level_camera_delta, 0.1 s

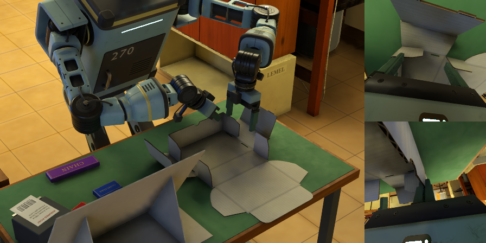R 111 1078 1727, 53 74 40, -60 0 80, 3. L 189 1064 1685, -6 100 -2, 60 2 -80, 103. Base. Camera 1145, 0 54 84, 100 0 0

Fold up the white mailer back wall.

R501505504501499501497 L502507498498499498499 B500500500
